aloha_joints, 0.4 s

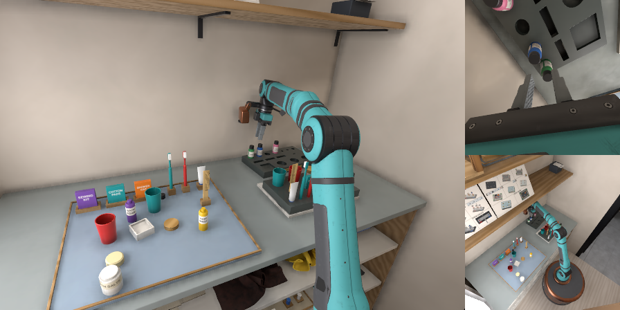R joints 17 24 68 8 89 -94, 867 -213 144, 2 13 -99, -97 22 1, 31. Camera -88 405 557, 81 -41 -42, -43 -90 5
[0.293, 0.418, 1.188, 0.132, 1.547, -1.642, 0.28]

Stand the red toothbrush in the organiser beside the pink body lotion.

[0.171, 0.306, 1.285, 0.105, 1.551, -1.562, 0.28]
